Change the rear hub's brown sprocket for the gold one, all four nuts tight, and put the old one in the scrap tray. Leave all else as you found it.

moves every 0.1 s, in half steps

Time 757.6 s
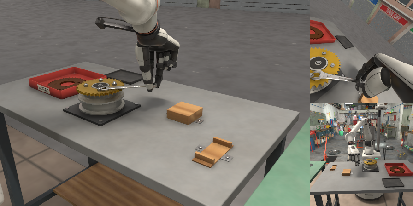C523 R494577471502600506531494595009t521550676i533577678m509583678r485561579l469560572e399476398

R497498480500508500500
R497498475500514500500t503528489i497484493
R497498474500516500500
R495498474500518500500
R496498476500518500500
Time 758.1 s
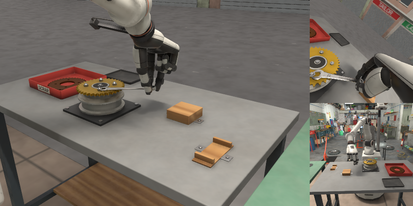C523 R494577465502600506543494590008t522550676i534577678m509583678r485561579l469560572e395474395

R494498479500518500500
R493498481498516501500
hold
R495498498
hold
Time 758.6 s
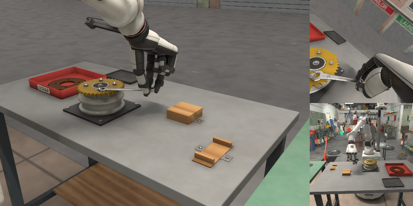C523 R493577462502600505553494585008t521550676i534577678m509583678r485561579l469560572e390473394

hold
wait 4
R496498499
R490498502
R487500500
R488502496500502500500
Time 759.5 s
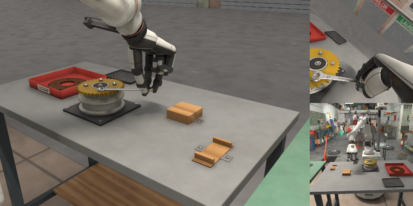C523 R491577462503600505552494585008t521550676i534576678m509583678r485561579l469560572e389473393

R490502484500512500500
R492498471502522499500
R486496461502530499500
R482496457500534500500
R482498462498532501500
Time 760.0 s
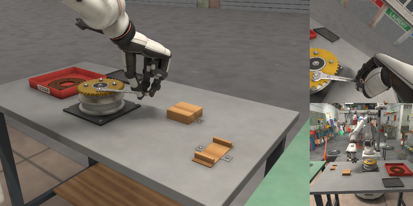C523 R489577454504600506569493572008t521550676i534576678m509583678r485561579l469560572e380471390

R481500466498530501500
R481500471498526501500
R482498473498522501500
R483498476498520501500
R482498479498520501500
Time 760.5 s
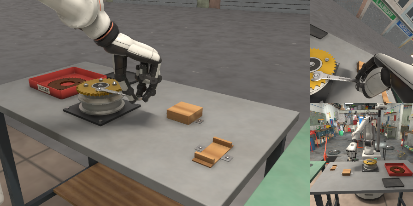C523 R485577447505600505585493553008t521550676i534576678m509583678r485561579l469560572e370470386

R482500481498518501500t504528490
R483500483498518501500
R484500485498516501500
R482498485498516501500
R482500485499516503500
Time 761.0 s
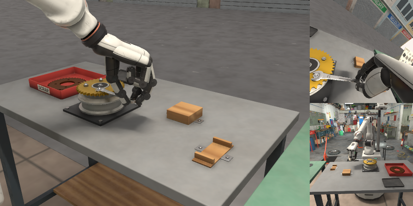C523 R481578442506600503592493539008t521550676i534576678m509583678r485561579l469560572e364470383

R483498487500516500500
R480500486498518501500
R478498487498518501500
R476500485499520503500
R473500484501522502500
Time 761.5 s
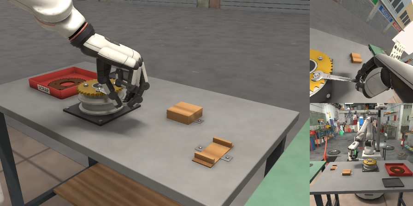C523 R476577438506600503598494521008t521550676i534576678m509583678r485561579l469560572e358471380

R469500486500526500500
R465500485498530501500
R458500483498534501500
R450500484499538503500
R445500488499542503500
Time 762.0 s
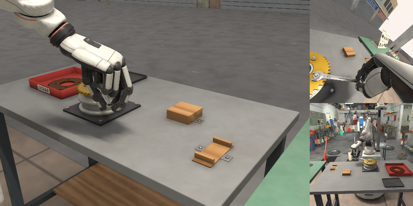C523 R467577433507600501600493495008t521550676i534577678m509583678r485561579l469560572e353472374

R442500491499546503500t505528490i495483493
R439500497499548503500
R439500501499546503500
R437500508499548503500
R435500513499550504500
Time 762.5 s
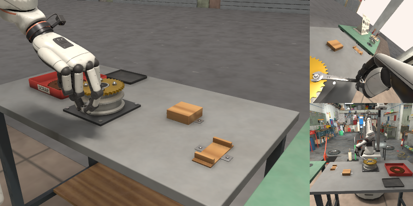C523 R451577431508600499588493453009t521550676i533577678m509583678r485561579l469560572e357472370

R430502523500556506500
R429502532500560506500
R430500540499560504500
R434500547500560506500
R446502550500554506500
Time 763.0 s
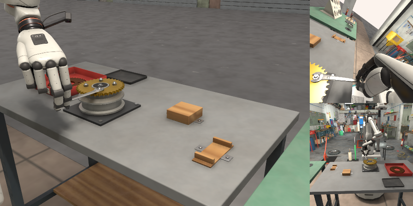C523 R433578438506600496551494414009t521551676i534578678m509584678r485561579l469560572e369470385

R457502545502546506500t505525491i496481492m499482492
R466500542501538504500
R475498537501530504500
R480500533503524503500
R484498527503518503500
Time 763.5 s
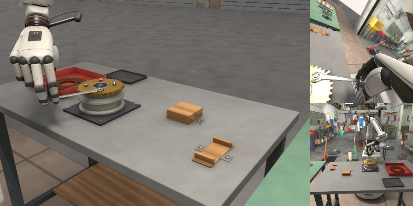C523 R424578448503600494516494402008t521552676i535578678m509584679r485561579l469560572e374471399

R490498519503510503500
hold
hold
R497498510503504501500
R494498513503506501500
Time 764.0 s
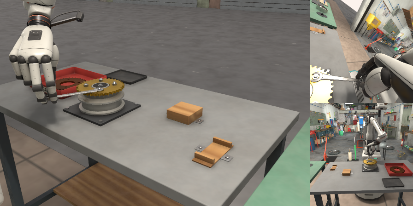C523 R422578450502600495509495401008t522552676i535578679m509584679r485561579l469560572e375472401

hold
R497498510
Ri494480491
hold
R497498510502502499500
R494498513500504500500
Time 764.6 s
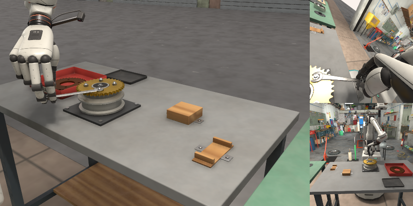C523 R422578451501600495507495400009t521552676i533579678m509585679r485561579l469560572e376472402

R493498515501506502500i497480492
hold
Ri496479491
hold
hold
R495498510502504499500
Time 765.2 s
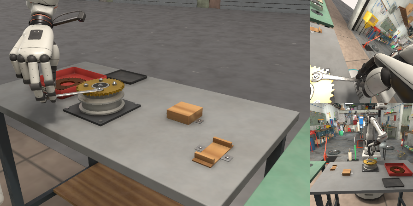C523 R421578452501600494504494400008t522552676i535579678m509585679r485561579l469560572e376472403

R495498515502508499500
hold
hold
R498498507
hold
R498498507503500501500
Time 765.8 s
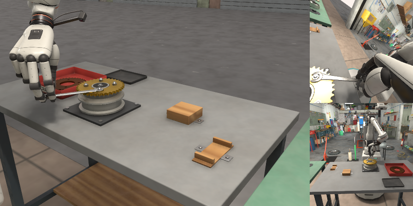C523 R421578453501600494500494400008t522552676i535579678m509585679r485561579l469560572e377472404

R498498511503504501500
R495498515503506501500t504523492i494479491m499481491
hold
R497498510
hold
hold
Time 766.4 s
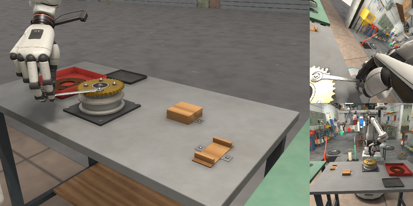C523 R420578454500600495498495400009t522552676i533579679m509585679r485561579l469560572e377473405

R495498510502504499500
R495498515502508499500
hold
hold
hold
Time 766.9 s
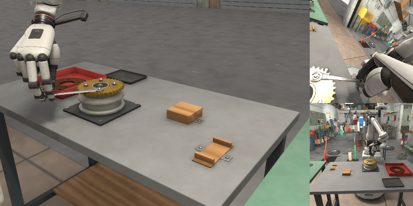C523 R420578455501600495494495400009t521552676i533579678m509585679r485561579l469560572e378473406

R498498511501504502500
R497498514501506502500
hold
R497498510502502499500
hold
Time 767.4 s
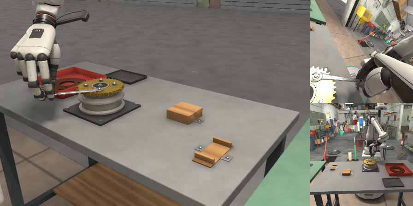C523 R419578456500600494492494401009t521552676i533579679m509585679r485561579l469560572e379473407

hold
R498498511503504501500
R497498514503508501500
hold
R497498510
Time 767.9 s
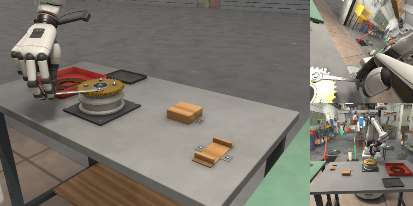C523 R419578457500600495488495401009t521552676i533579679m509585679r485561579l469560572e379474408

hold
R498498507
hold
R498498511502504499500
R497498514502506499500
R497498514
hold
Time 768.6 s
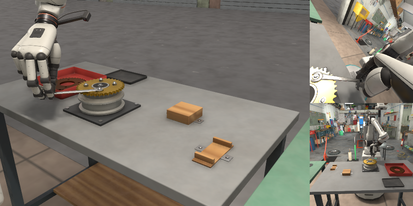C523 R419578458500600494486495401009t521552676i533579679m509585679r485561579l469560572e379474409

R499498509503502501500
Rt504522492i496480491
hold
R498498511500504500500
R497498514500506500500
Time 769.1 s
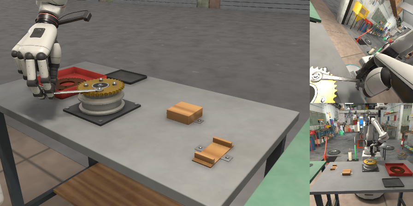C523 R419578458500600494484494401009t521552676i533579678m509585679r485561579l469560572e380474410

R498498513502504499500
hold
R499498509
hold
R499498509503502501500
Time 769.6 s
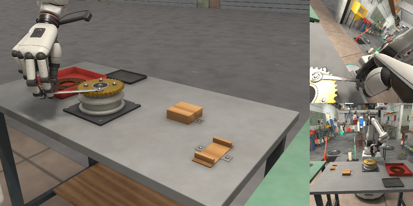C523 R419578459500600494482494402009t522552676i533579678m509585679r485561579l469560572e380474411

R498498513503504501500
R497498516502506499500
Ri496478491
hold
R499498509503502501500
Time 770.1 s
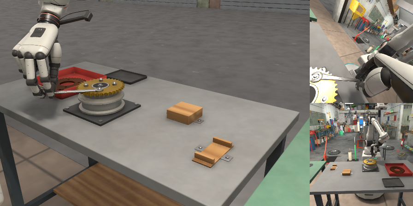C523 R418578460500600494479494402008t522552676i535579678m510585679r485561579l469560572e381475411

hold
hold
R500498513502502499500
R500498517502506499500
hold
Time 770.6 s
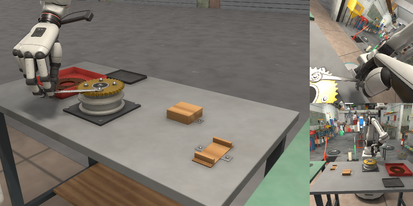C523 R418578461500600494476494403008t522552676i535579678m510585679r485561579l469560572e381475412

hold
hold
R500498513503504501500
R500498517503506501500
R501498515502504499500
R500496513t502526490i495484494m498483493
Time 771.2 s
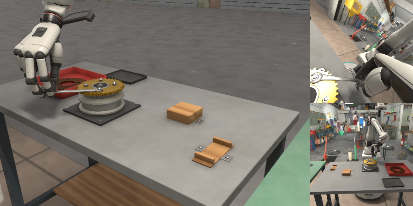C523 R418578462499600494472494404008t522553676i536579679m510585679r485561579l469560572e382476413

hold
R500498513
R499498509
R501498502500494500500i494481492m500481491
R502498495500488500500
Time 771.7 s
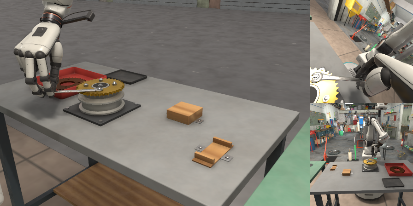C523 R418578462499600494474494404007t522555675i535581679m508586680r485561579l469560572e382476414

R501498491500486500500
R502496487500488500500
R500498489500492500500
R497498491502494499500i496483494m499484493
R494498494
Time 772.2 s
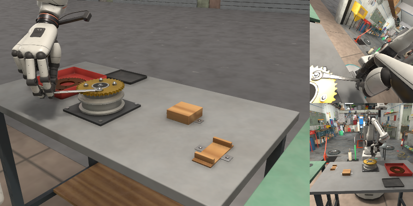C523 R418578460500600494484494402008t522553676i534580679m509584679r485561579l469560572e380474411

R491498493
R489500493t501524491i497485494m499486494
R487498492
R487496492t500519493i497488495m500488495r500501499
R488494491t500521492i496487495m500487494
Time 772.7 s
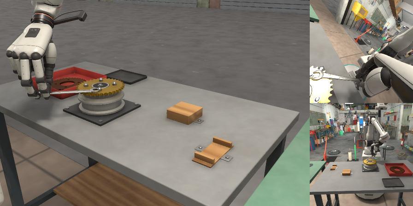C523 R415578458500600494484494401008t522553676i535580679m508584679r485561579l469560572e378473408

R494496494t501524491i496485495m500486494
Ri496486495
hold
Rt502525490i496486494m500485493
Rt502526490i496485494
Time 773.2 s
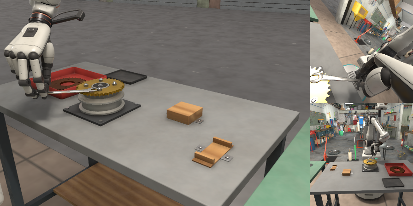C523 R414577457500600494484494401008t522553676i534579679m508584679r486561579l469560572e378473408

hold
R501500497
R503500497
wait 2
R499498498
hold
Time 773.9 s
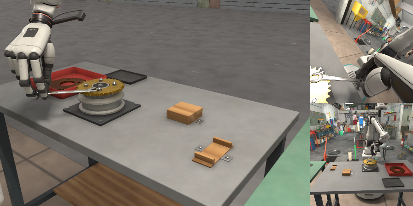C523 R414578457500600494484494401008t522553676i534579679m509584679r486561579l469560572e378473408

R499488498
R502472499
R510458503500494500500
R518450508500482500500t502528489
R530458517499464498500
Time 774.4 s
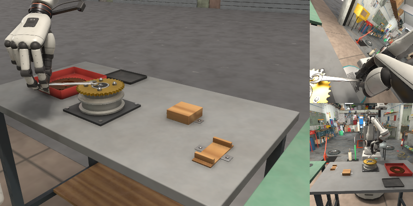C523 R416569458500600494490494401008t522552676i534579679m509584679r486561579l469560572e377473405

R542478523499450498500
R549492529499440498500
R551498530499436498500
R551498530499436498500
R551498528501438497500
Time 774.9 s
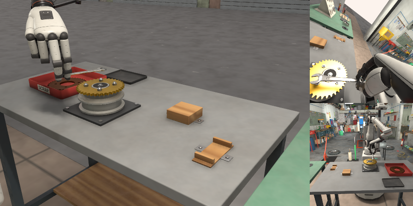C523 R429566466503600494543493410008t522553676i534579679m509584679r486561579l469560572e376472405

R551498528503438497500
R551498528503436497500
R551498528502436499500
R551496530504436499500
R551496528503438497500
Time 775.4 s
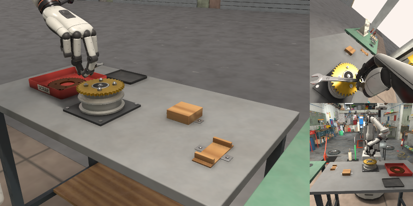C523 R444566475505600497586494450008t522553676i534579679m509584679r486561579l469560572e373471398

R550498527503438497500
R551498528503438497500
R548498527506442498500
R546496526506442498500t501527489i497486495
R546496526504444499500
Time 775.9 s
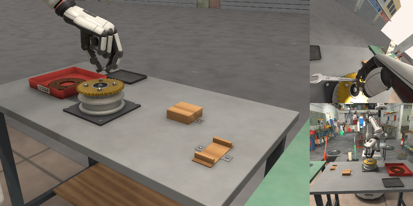C523 R457566483505600500600495504008t522553676i534579679m509584679r486561579l469560572e372470391

R545496524504446499500
R539498520506452498500
R534496517506460498500
R529496515506466498500
R524496513504472499500
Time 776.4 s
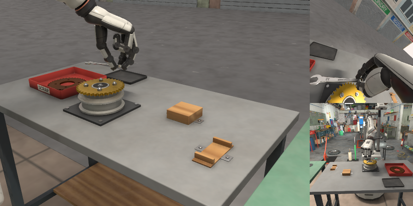C523 R467566489505600503589494546008t521553676i535579679m509584679r486561579l469560572e374470392

R523498511504476499500
R521496511504476499500
R518498508504478499500
R518498508504480499500
R518498508502480499500
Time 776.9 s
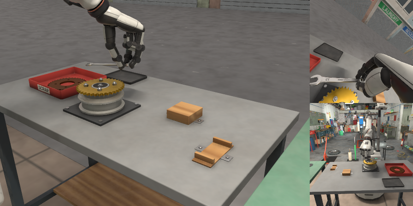C523 R473566492505600505577493564008t521553676i535579679m509584679r486561579l469560572e378471395

R518496508502480499500
R518498508503480501500
R518498508503480501500
R518500508503480501500
R518498508503478501500
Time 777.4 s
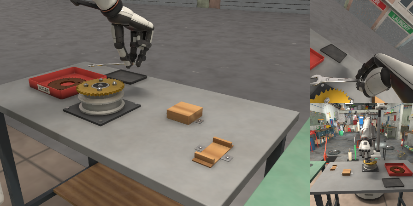C523 R478566495504600506563493578008t521553676i535579679m509584679r486561579l469560572e384472398

R520498510500476500500
R521498511500472500500
R524498515503470501500
R529498515503466501500t502528489
R531500516503462501500
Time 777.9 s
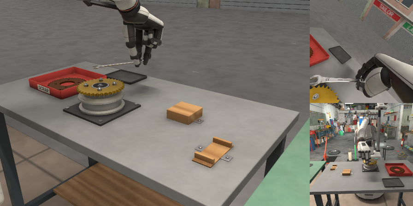C523 R484566499502600506538493592008t521553676i535579679m509585679r486561579l469560572e395476404

R533506516503462501500
R534516517501462502500
R526528514501468502500
R515540505500484500500
R506540498502496499500
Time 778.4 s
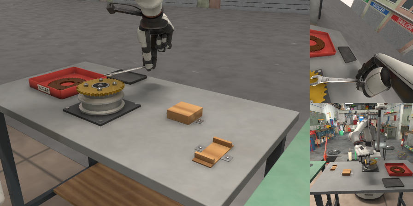C523 R492572504500600506509494599008t521553676i535579679m509585679r486561579l469560572e410484412

R500532494
R502520493
hold
hold
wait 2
R497498499
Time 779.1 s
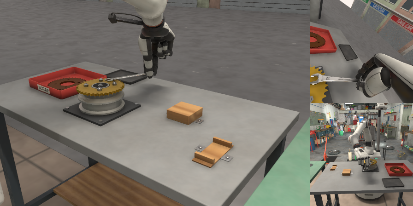C523 R493577503500600507510493599008t521553676i535579679m509585679r486561579l469560572e411485412

R496498499
hold
hold
hold
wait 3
R500498494503510503500
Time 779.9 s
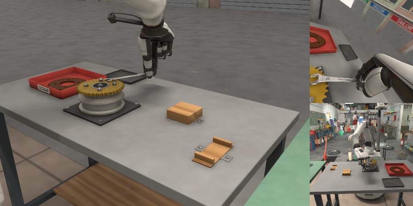C523 R492577503500600507511493599008t521553676i535579679m509585679r486561579l469560572e411485412

R498498490508520504500
R499496492t504528488i497487495
R499496496502504499500
hold
hold
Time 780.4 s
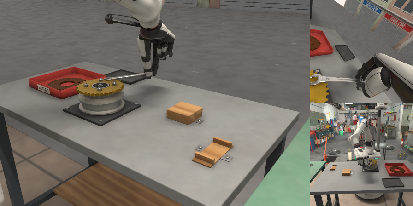C523 R492577502499599511519490598007t522554675i536580679m509585679r486561579l469560572e409483410

hold
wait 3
R497498497
R492498496500502500500
R490498495
R490498497
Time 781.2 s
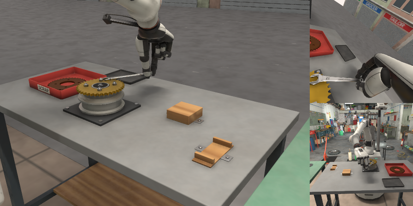C523 R491577502499599511520490598007t522554675i536580679m509585679r486561579l469560572e407483409

R493498498
R494498502500502500500
R492498507500498500500
R490498514500492500500
R490498519500486500500
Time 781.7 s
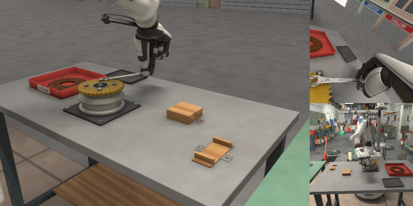C523 R489577503499599511517490598007t521554675i536579679m509585679r486561579l469560572e407483410

R490498519500484500500
R488498519500482500500
R486498520501482502500
R485500518501482502500
R485500512501484502500
